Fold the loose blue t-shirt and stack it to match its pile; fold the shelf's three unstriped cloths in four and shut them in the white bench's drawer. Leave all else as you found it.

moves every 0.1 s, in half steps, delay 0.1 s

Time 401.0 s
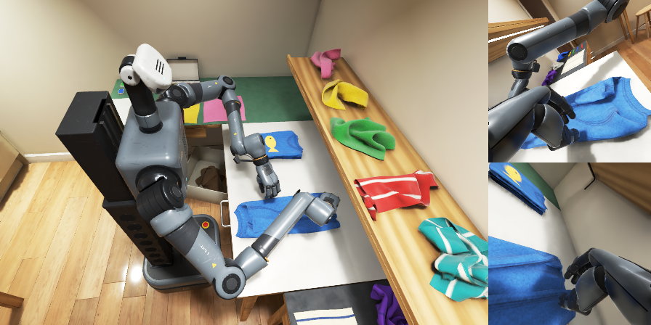C551 R588710364525597503554483583033t517522624i526572625m506572625r485572621e491683293 L528709381507599489446514583019t517471623i525436625m506436625r486436621e480657492

R494496481505518511500 L497522477505498505500
R494496481505518511500 L497522475508498503500
R494496481505518511500 L497522475508498503500
R494498481505518511500 L499522476505498505500
R494498481505518511500 L499522478505498505500
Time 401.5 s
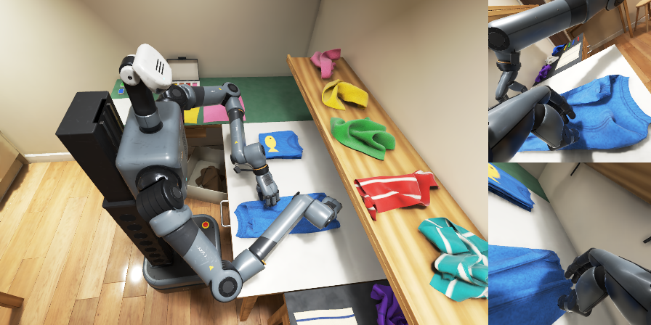C551 R586709359516599504569486571034t517521624i526572625m506572625r485572621e489683292 L527715374503600495443506582019t517471623i525436625m506436625r486436621e486661484

R494498481505516511500 L497520479506498503500
R494498483505514509500 L499518480506498503500
R496498487503512506500 L498516482506498503500
R497496490501510506500 L498514488504498502500
R499498494501506504500
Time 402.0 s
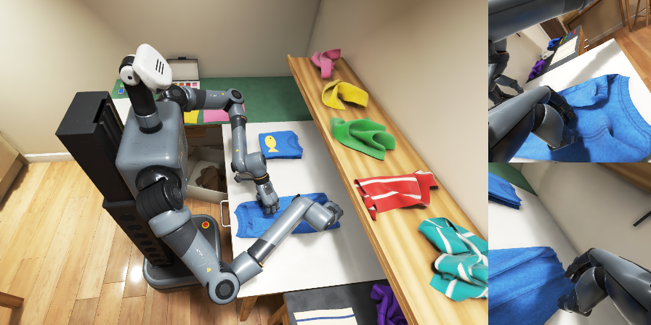C551 R584709355509599506579489561034t517521624i526572625m506572625r485572621e488684291 L527720369500600500442500581019t517471623i525436625m506436625r486436621e489663477

L500502498
hold
hold
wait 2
L498502502
L500504502502500500500
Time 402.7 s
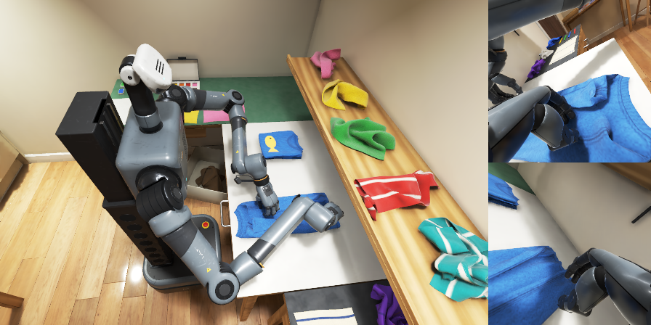C551 R584709355508599507579489560034t517521624i526572625m506572625r485572621e487684291 L527720369500600500442500581019t517471623i525436625m506436625r486436621e489664477

L500504500
L500502500
L500502500
L500502500
L498504500
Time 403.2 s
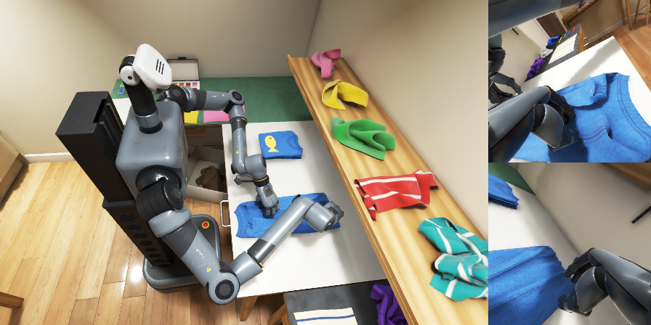C551 R584709355508599507579489560034t517521624i526572625m506572625r485572621e487684291 L527721369500600501442499581019t517471623i525436625m506436625r486436621e490664477

hold
L500500500
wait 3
L496500500
L490502499
L486502498
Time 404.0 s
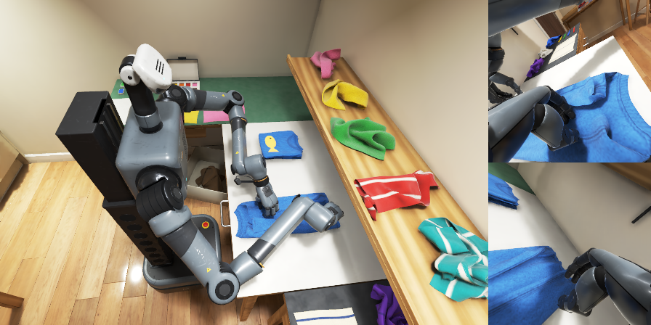C551 R584709355508599507579489560034t517521624i526572625m506572625r485572621e487684291 L526722369500600501442499581018t517471623i525436625m506436625r486436621e489665477

L486502498500500498500
L484502498
L482502496
L480502496
L480502498
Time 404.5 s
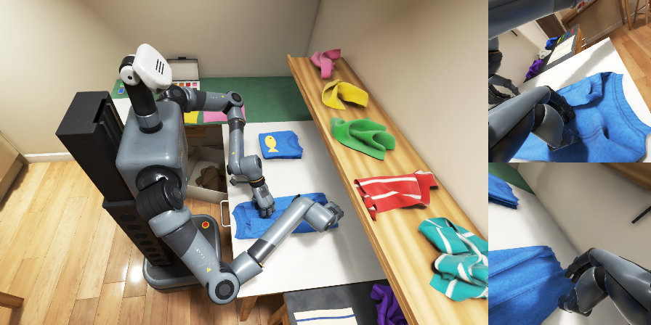C551 R584709355508599507579489560034t517521624i526572625m506572625r485572621e487684291 L522722369501600501442500581018t517471623i525436625m506436625r486436621e488666477

L480502498
L480502498
L480502498498502500500
L480502498t500499500
L482504498
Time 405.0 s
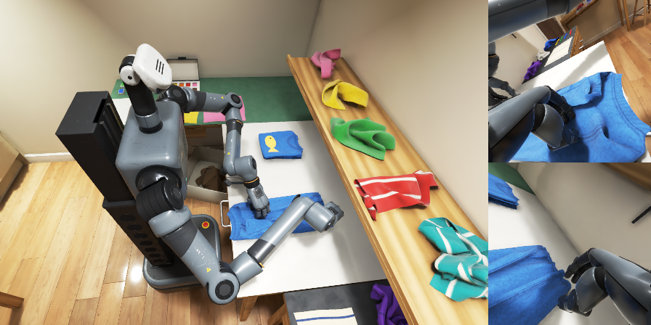C551 R584709355508599507579489560034t517521624i526572625m506572625r485572621e487684291 L517722368501600500442501582018t517471623i525436625m506436625r486436621e487668478

L484504498
L486502498
L490502499
L494502499t501501501
hold
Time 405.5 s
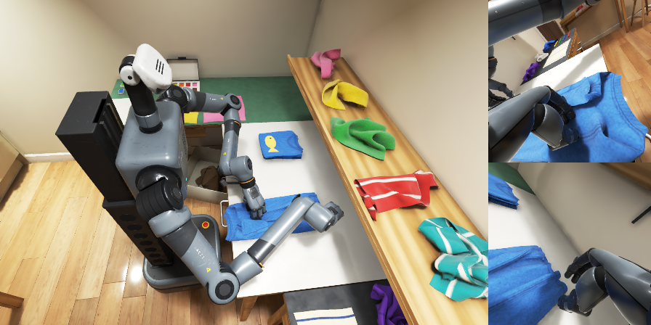C551 R584709355508599507579489560034t517521624i526572625m506572625r485572621e487684291 L513722367501600500442501582017t517470623i525436625m506436625r486436621e486670478

hold
hold
R498500500 L500490500498498500500t500503500i500498500m500498500r500498500
R498500502 L500476502498496500500t500510500i501492500m500492500r499492500
R498500502 L503468504498494498500t500513499i501488500m500488500r499489500
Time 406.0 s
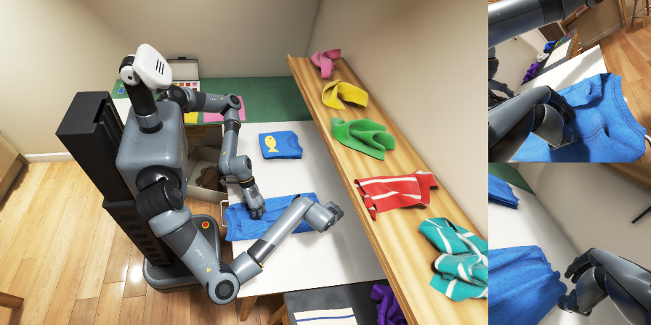C551 R584709355508599507579489560034t517521624i526572625m506572625r485572621e487684291 L513720367501600499441502581023t517473624i525434625m506433625r486433621e486669478

R498500502498502502500 L505464505496494498500t500509499i501491500m500491500
R498502502 L507462507496496498500
R498500502 L507466509496496498500
R498500502500500502500 L509474511496492498500
R498500500 L510480513496490498500
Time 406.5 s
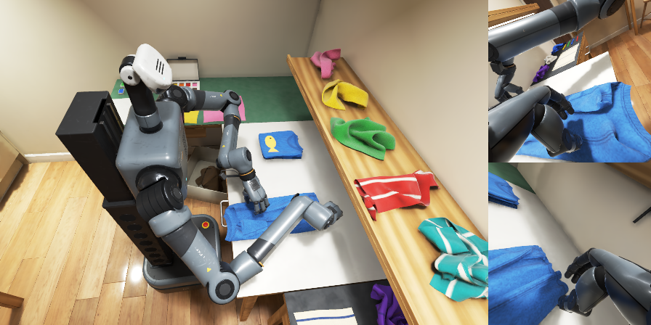C551 R583709355507600505580491560034t517521624i526572625m506572625r485572621e488684291 L515711370504600496437506577041t517482623i526425625m506425625r485425621e485667481

R498502502498502502500 L518484516498490500500
L529488524500488500500
R498500502 L542492532500486498500
L552492539498486498500e491482521
R498500500500500502500 L559492544498486500500
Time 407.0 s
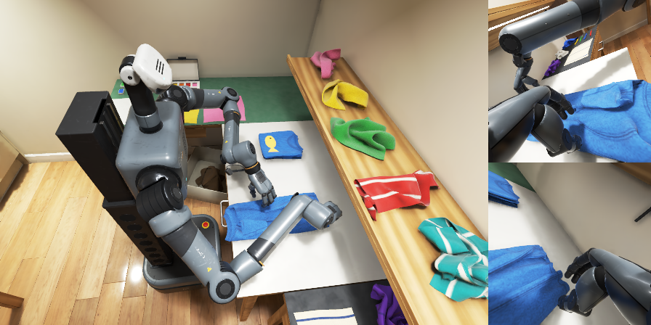C551 R583709356506600504580492559034t517521624i526572625m506572625r485572621e488684291 L524707377505600495428508569041t517482623i526425625m506425625r485425621e483664486

R498500500500502502500 L565494544500486500500
R500502500498502502500 L569494543500484500500
L571496541500484498500
R498500502 L570496533500486498500
R498502502500500502500 L567498527500486500500
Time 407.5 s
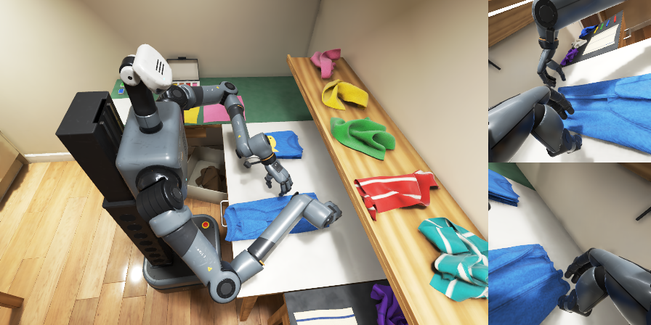C551 R582710356505600503581494558034t517521624i526572625m506572625r485572621e488684292 L543706389506600495419508558041t517482623i526425625m506425625r485425621e482660488

R498502500 L562498518500486500500e514492488
R498502500 L557500509500486500500e516494484
L552502503500486500500e519500478
R498502502 L550506500502488500500e519502476
L548506500502490500500
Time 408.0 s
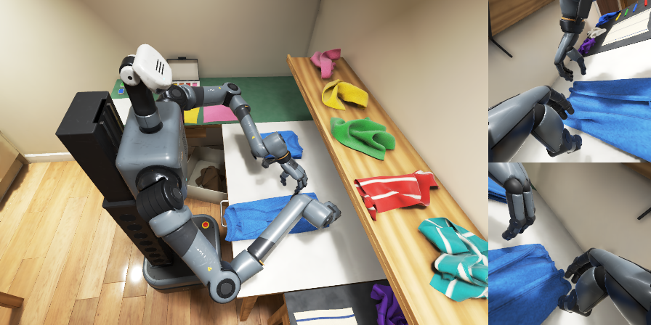C551 R582710356504600503581495558034t517521624i526572625m506572625r485572621e488684292 L559707391506600496412507547041t517482623i526425625m506425625r485425621e487659483

R498502500 L545508498500490500500
R498502500 L543508495500490500500
R498502500 L539510493502490500500
L535510490502490500500
R498502500 L534510488500492500500
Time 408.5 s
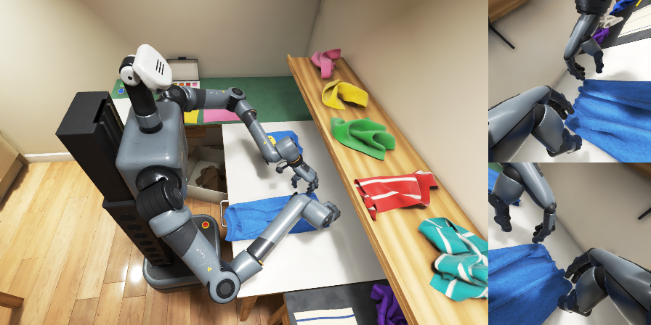C551 R582711356504600503581495558034t517521624i526572625m506572625r485572621e488684292 L571709390504600498408505539041t517482623i526425625m506425625r485425621e492660475

L530508490500492500500
R500502502 L523506491500494500500
L513504494
L504502499500498498500
hold
